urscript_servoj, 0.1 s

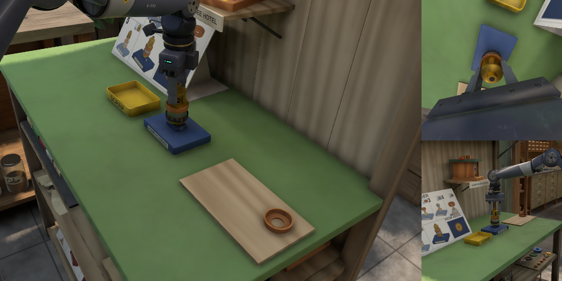R joints -4 57 45 0 78 -108, 670 46 977, 0 0 -100, 93 37 0, 43. Torso joints 523. Base. Camera 63 -524 1436, 65 49 -58, 64 -77 7
servoj([-0.0730, 0.9947, 0.7911, 0.0037, 1.3557, -1.8799])
rq_move(156)
set_torso([0.523])
set_base([0.000, 0.000, 0.0000])

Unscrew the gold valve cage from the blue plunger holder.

servoj([-0.0704, 0.9946, 0.7908, 0.0029, 1.3570, -1.8976])
rq_move(178)
